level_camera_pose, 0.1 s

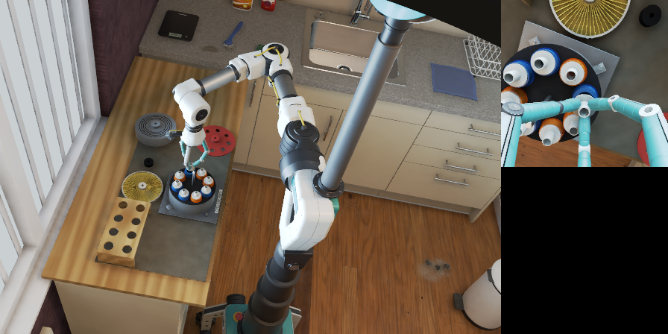R -7 1471 1192, 0 100 0, 28 0 96, 10, tips 0 -12 198, 9 6 199, -11 6 198. Base. Camera 1610, 11 77 63, 99 -14 0
R498868548500600500528500596010t500500500i500500500m500500500 B500500500

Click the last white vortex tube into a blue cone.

R498869548500600500528500596000t500511496i483492494m515490494
